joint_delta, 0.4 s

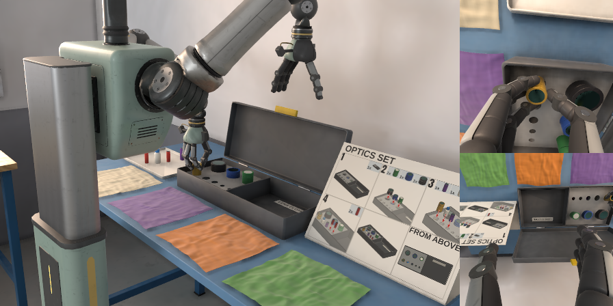R joints -32 146 52 99 -84 45 52, 502 -248 409, 0 0 -100, 0 100 0, 126, tips 0 -75 145, 23 74 147, 0 74 147, -23 74 147. L joints 102 33 -117 116 -68 1 -12, 450 151 85, 0 0 -100, 100 -5 0, 29, tips 0 25 144, 23 -4 145, 0 -22 146, -23 1 146. Torso joints 786. Base. Camera -597 -1107 647, 66 69 -30, 72 -69 2

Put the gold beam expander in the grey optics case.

L498500499500501499500505t500503500i500496500m500497500r500496500 B500500500
